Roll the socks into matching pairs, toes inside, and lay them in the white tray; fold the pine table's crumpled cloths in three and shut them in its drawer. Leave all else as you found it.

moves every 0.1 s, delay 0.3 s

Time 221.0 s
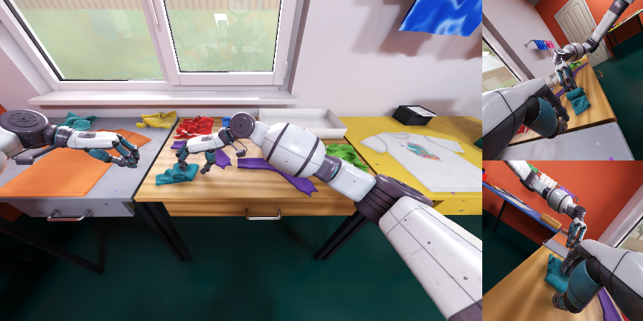C542 R452607360463593498407463496050t521523653i530593654m506593654e592589309 L399599359535593511411537472000t519448652i531435655m506435654e328555241 E500542

R490490499500498493500
R487494498500497493500
R486498498501497492500
R483500497501497491500
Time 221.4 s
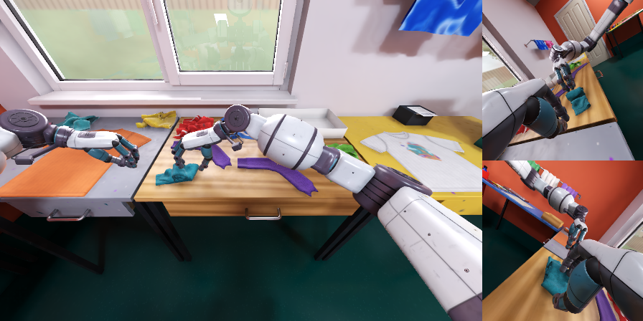C542 R450602359470595498405470494051t521522653i530594654m506594654e588581314 L399599359535593511411537472000t519448652i531435655m506435654e328554241 E500542

R482501497501496490500
R483502497501496491500
R486502497501497492500
R491505498501498493500e485487507
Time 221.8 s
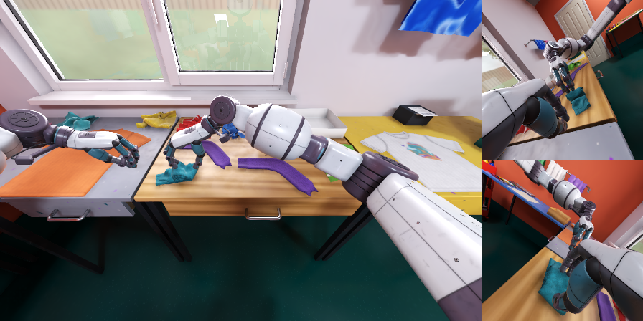C542 R444601358482598497402482490051t521522653i530594654m506594654e578574320 L399599359535593511411537472000t519448652i531435655m506435654e328554241 E500542

R495507499501498495500
R497511499501499496500
R498512499
R499511499501499498500
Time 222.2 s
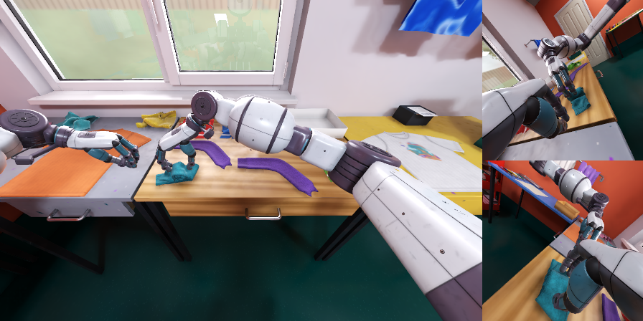C542 R440603358493600498401493485051t521522653i530594654m506594654e571570323 L399599359535593511411537472000t519448652i531435655m506435654e328554241 E500542

R500508500
R500504500
R500502500
hold
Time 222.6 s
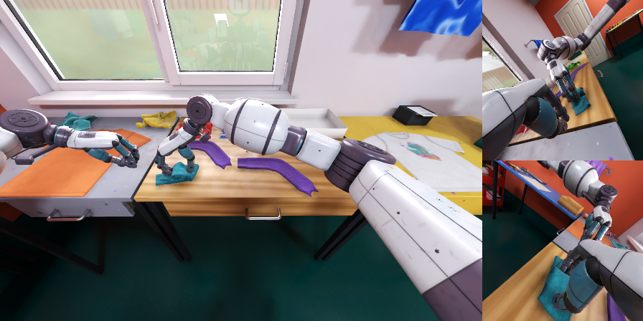C542 R439608357497600499401497484051t521522653i530594654m506594654e569570323 L399599359535593511411537472000t519448652i531435655m506435654e328554241 E500542

hold
R502500500t500503500i500497500m500496500
R503500501500500501500t500505500i500496500m500495500
R504501501m500495500
R504501501499500502500t500504500i500496500m500495500
R503501500i500496500m500495500
